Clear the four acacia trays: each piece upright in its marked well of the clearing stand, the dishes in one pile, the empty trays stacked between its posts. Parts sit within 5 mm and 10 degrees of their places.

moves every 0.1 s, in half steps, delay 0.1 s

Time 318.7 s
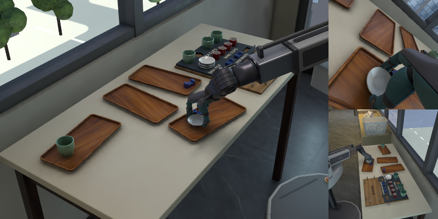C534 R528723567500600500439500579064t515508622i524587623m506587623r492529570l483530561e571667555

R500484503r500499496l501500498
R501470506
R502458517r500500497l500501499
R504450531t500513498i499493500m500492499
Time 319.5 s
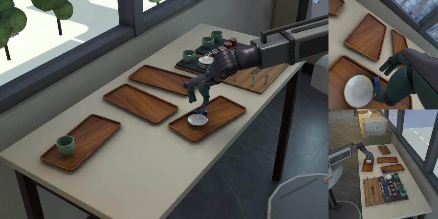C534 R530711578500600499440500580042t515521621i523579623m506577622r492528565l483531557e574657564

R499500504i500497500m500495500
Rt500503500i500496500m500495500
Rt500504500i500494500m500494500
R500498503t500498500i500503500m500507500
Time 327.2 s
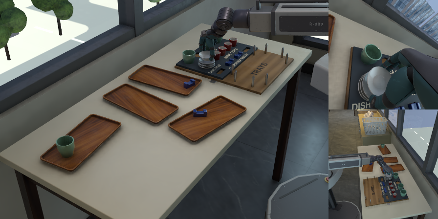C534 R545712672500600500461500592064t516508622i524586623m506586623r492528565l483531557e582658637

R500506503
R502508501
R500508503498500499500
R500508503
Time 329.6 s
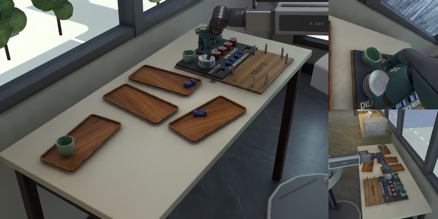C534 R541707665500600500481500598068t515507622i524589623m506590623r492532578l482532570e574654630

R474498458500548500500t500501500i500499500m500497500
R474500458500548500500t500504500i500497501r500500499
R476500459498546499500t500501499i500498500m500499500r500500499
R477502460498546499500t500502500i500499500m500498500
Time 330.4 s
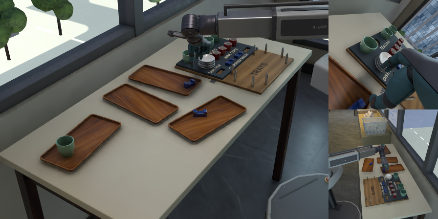C534 R530707646500600501550499587065t515508622i524588623m506588623r492531578l482532570e545654615

R474510458497546500500
R474518461498538499500
R480526467498530499500
R489528482498518499500
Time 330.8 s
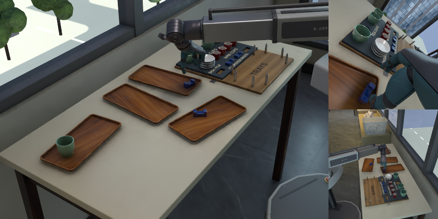C534 R525711637500600501573499569065t515508622i524588623m506588623r492531578l482532570e532658611

R495524494497508500500
R500514500
hold
R500500503500500500500
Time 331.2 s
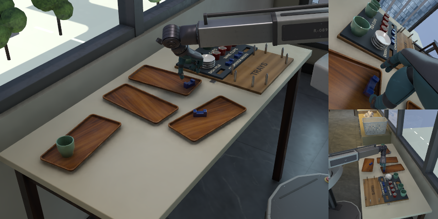C534 R525714636500600500575500566065t515508622i524588623m506588623r492531578l482532570e531660611

hold
R500500503
R500510503
R500520503t500502500i500501500m500498500
R500528503t500505500i500498500m500495500
R500528503i500494500m500495500
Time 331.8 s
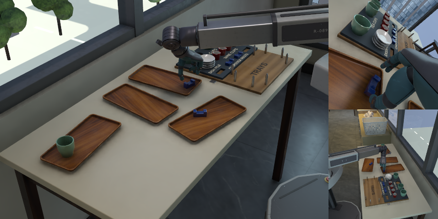C534 R525716636500600500575500566064t515508622i524588623m506587623r492531578l482532570e531662611

R500526503i500491500m500495500
R500524503i500497500m500495500
R500518503i500497500
R500510503t499502500
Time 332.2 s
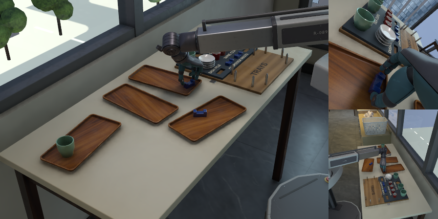C534 R525722636500600500575500566053t516513622i524581623m506581623r492531578l482532570e531668611

R500504503t499503500
Rm500498500
Rt501508499i500497500m500494499r500499497l501500498
Rt501513497i499494499m500492498r500499496l501499496
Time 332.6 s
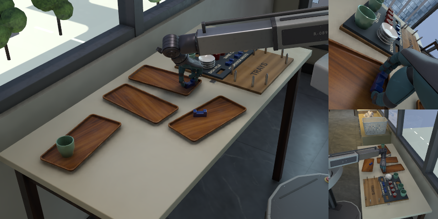C534 R524724636500600500575500566049t515515622i524579623m506579623r492531578l482532570e531669612

Rm500492498r500499496l502499496
Rt500513497i499494499m500491498r500499496l502499496
Ri500494500r500499496l501499496
Rr500499496l501499496
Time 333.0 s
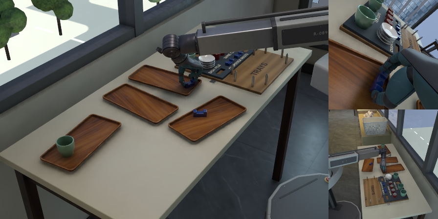C534 R524724636500600500575500566045t515517622i523578623m506577623r492530574l483531565e531669612

Rr500499496l501499496
R502498501r500499496
R502486501r500499496l500500498
R502470504r500499496
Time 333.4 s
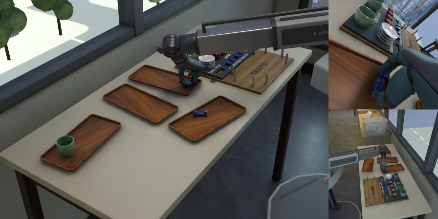C534 R525724636500600500575500566045t515517622i524577623m506577623r492529570l484530560e531669612

R509454512
R519446522500498500500r500500497l500501499
R534448538
R549454554500496500500
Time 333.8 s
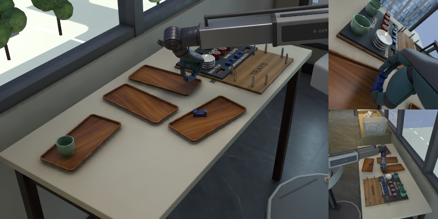C534 R527714639500600500574500567045t515517622i524577623m506577623r492528566l483530558e535659615

R566464572500494500500r500501498l501501499
R578470583500492500500
R583480589500492500500
R586486592501492498500r499500498
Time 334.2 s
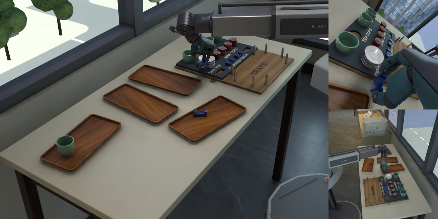C534 R540707652500600500572500570045t515517622i524577623m506577623r492529565l483531557e547654624

R587490595501492498500
R587494595501492498500
R587498595502492501500
R588502593502490501500
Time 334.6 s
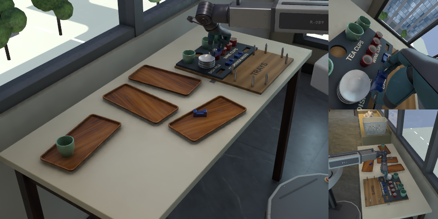C534 R558705672500600500567500574045t515517622i524577623m506577623r492529564l483531556e565652639

R588504593501490498500
R587508595501492498500
R583512592501492498500
R581516588503492500500
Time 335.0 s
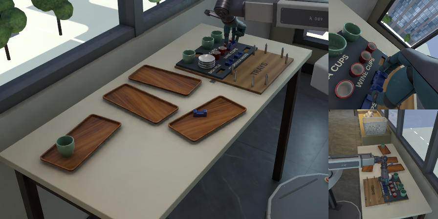C534 R576705691500600499562500578045t515517622i524577623m506577623r492528564l483531556e583652654

R571522578503494500500
R563528567500494500500
R544534551
R531538536
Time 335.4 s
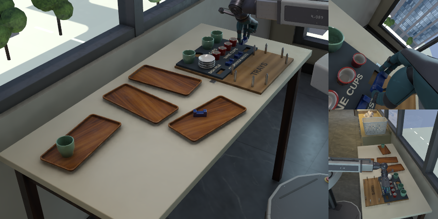C534 R593711709500600499558501582045t515517622i524577623m506577623r492528564l483531556e599657668

R516536519503500500500
R507530508
R500516503
hold
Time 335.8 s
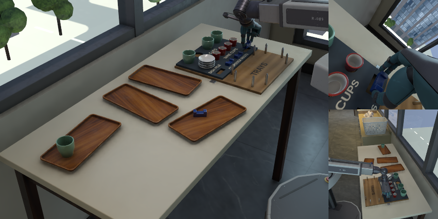C534 R596718712500600500558500582045t515517622i524577623m506577623r492528564l483531556e601663670

hold
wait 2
R502502501
hold
hold
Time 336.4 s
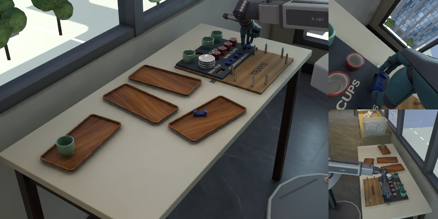C534 R596718712500600500558500582045t515517622i524577623m506577623r492528564l483531556e601663670

hold
R500502503500498500500
R499506504500496500500
R499508504
R500508503
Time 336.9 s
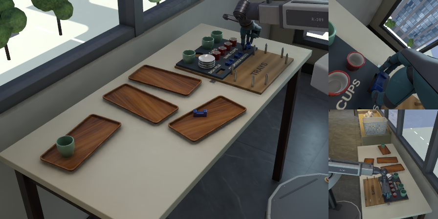C534 R596719712500600501556499583045t515517622i524577623m506577623r492528564l483531556e601663670

R502508501
R500510503
R500510503
R500508503
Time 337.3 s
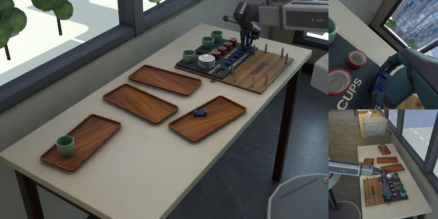C534 R596721713500600501556499583045t515517622i524577623m506577623r492528564l483531556e601666670

R502508501
R502510501
R502508501
hold
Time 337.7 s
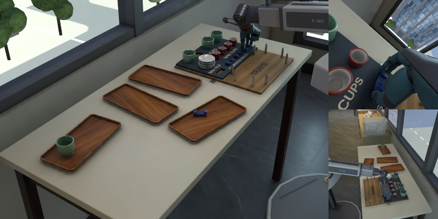C534 R596723713500600501556499583045t515517622i524577623m506577623r492528564l483531556e601667670

hold
Rt500506499i500497500m500496499r500500499l500500501
R500500503t499500500i500499500m500500501r500500499l500500499
Rt500499500i500501500m500501500r499500500l501500500
Rr499500500l501500500
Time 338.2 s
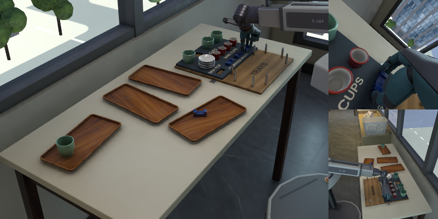C534 R596723713500600501556500583048t515515622i524578623m506578623r492528564l483531556e601667670

R500498500t500499500i500501500m500501500r500500501
R500494500t501500500m500500499r501500500
R500484503t500497500i500503500m500503500r500500499
R499472502t500493500i500507500m500507500r500500503l500500505
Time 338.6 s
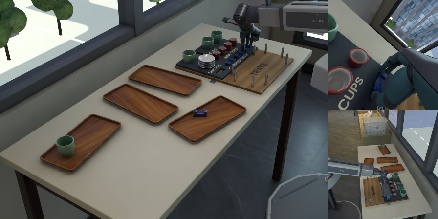C534 R596722712500600501556499583049t515515622i524579623m506579623r492528565l483531556e601666670

R492458494498498499500t500490500i500510500m500510500r500500505l499500505
R481448486498496499500t500490500i500511499m500511500r499502509l499500507
R463448470499494502500t500494500l499501509
R445454454499492502500r499502507l500501509
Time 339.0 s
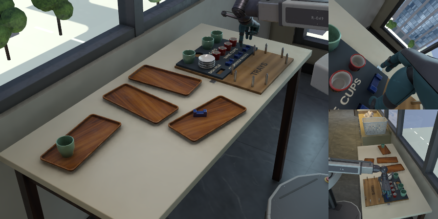C534 R593712710501600500555500584072t515503622i524591623m507591623r492529572l482531562e599659669

R426460439500488500500r500501503l500500505
R411468429500484500500r500501502l500501503
R403474420500480500500l500501502
R401480419499480502500
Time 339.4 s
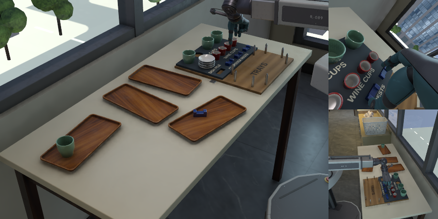C534 R573704694501600501544499590076t515502622i524593622m507593623r491531578l482532569e585651653

R401486419497480500500
R401490419497478500500
R401492419499478502500
R399494417499478502500
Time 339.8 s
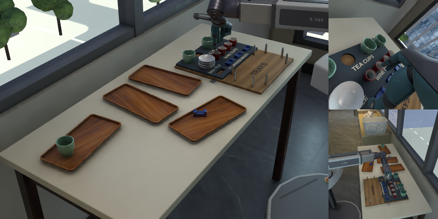C534 R552701675501600501530499595076t515502622i524593622m507593623r491532578l482532570e570649638

R398496419499478502500
R398498419499478502500
R399500417499478502500
R399500417497476500500
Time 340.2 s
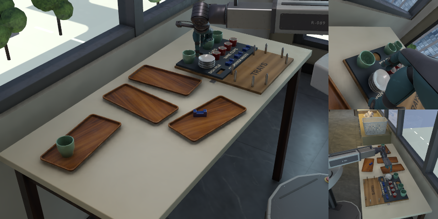C534 R530700657501600501514499599076t515502622i524593622m507593623r491532578l482532570e554649623

R399500417497478500500
R400500420499480502500
R400502420499480502500
R403504423499480502500
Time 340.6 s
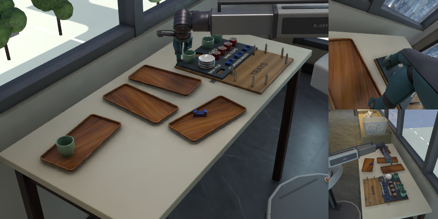C534 R511700641501600500501499600076t515502622i524593622m507593623r491532578l482532570e541648612

R413506430499484502500
R424508438499486502500
R439510452499488502500
R454512465499492502500
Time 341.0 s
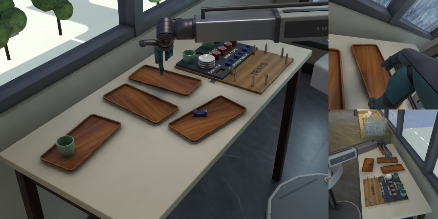C534 R493702626501600500489500599076t515502622i524593622m507593623r491532578l482532570e526650599

R473518480499496502500
R489522492
R497514500
R500504503
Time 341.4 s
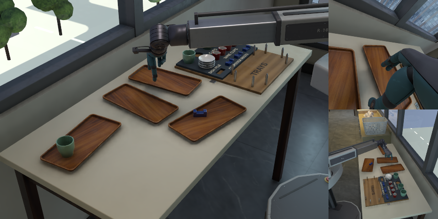C534 R488706622500600500486500599076t515502622i524593622m507593623r491532578l482532570e521653594

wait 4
R500498503
hold
hold
hold
B500501500
B498504500
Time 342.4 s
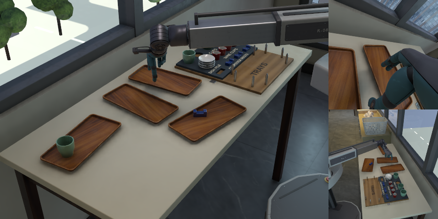C534 R488706622500600500486500599076t515502622i524593622m507593623r491532578l482532570e521653594

B496509500
B495514500
B494518501
B491522501
